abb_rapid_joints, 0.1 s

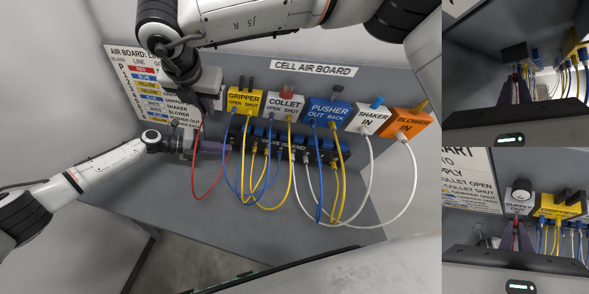R joints 120 11 -106 92 -92 89 -73, 539 -68 227, 46 -26 -85, -49 -87 0, 13. L joints 62 19 -79 68 138 -45 -3, 508 -127 66, -7 -95 -31, -17 -30 94, 13. Torso joints 336. Base. Head -13 47. Camera 147 -18 485, 66 -16 -73, -23 -97 0
T_ROB_R: MoveAbsJ [119.5,10.9,-106.4,91.7,-92.0,88.8,-73.4], vmax, fine, tool0;
T_ROB_R: g_MoveTo 13.5;
T_ROB_L: MoveAbsJ [62.0,19.3,-79.4,68.1,138.3,-45.3,-3.0], vmax, fine, tool0;
T_ROB_L: g_MoveTo 13.5;
Set_torso [335.9];
Set_base [0.0,0.0,0.0];
Set_head [-13.3,47.1];

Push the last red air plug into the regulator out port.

T_ROB_R: MoveAbsJ [119.5,11.0,-106.5,91.6,-92.3,88.7,-73.6], vmax, fine, tool0;
T_ROB_R: g_MoveTo 0.4;
T_ROB_L: MoveAbsJ [62.1,18.9,-79.4,67.5,138.2,-45.5,-3.1], vmax, fine, tool0;
T_ROB_L: g_MoveTo 0.5;
Set_base [0.2,-0.1,0.0];
